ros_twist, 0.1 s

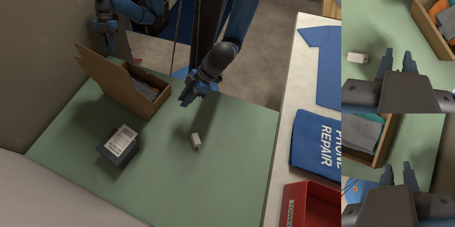R 443 -301 134, 46 18 -87, 37 -93 0, 22. L 560 141 133, 46 -35 -82, -74 -66 -13, 23. Base. Camera 897 267 702, -41 -23 -88, -44 90 -2

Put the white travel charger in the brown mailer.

right_twist: {linear: {x: 0.000, y: 0.000, z: 0.000}, angular: {x: 0.00, y: 0.00, z: 0.00}}
right_gripper: {position: 0.022}
left_twist: {linear: {x: 0.016, y: 0.048, z: -0.004}, angular: {x: -0.03, y: 0.08, z: 0.70}}
left_gripper: {position: 0.052}
cmd_vel: {linear: {x: 0.000, y: 0.000}, angular: {z: 0.00}}
